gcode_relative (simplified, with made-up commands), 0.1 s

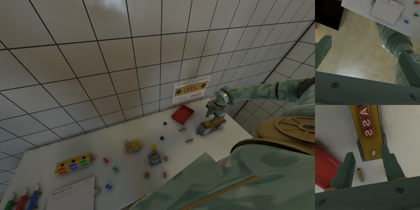R 285 -565 925, 1 -1 -100, -99 17 -1, 42. L 340 457 1450, 0 0 -100, 0 -100 0, 110. Base. Head -31 45. Camera 102 -42 1487, 60 -37 -71, -52 -85 0

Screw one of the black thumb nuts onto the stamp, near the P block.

T1 G91 G1 X9.3 Y24.5 Z-4.0
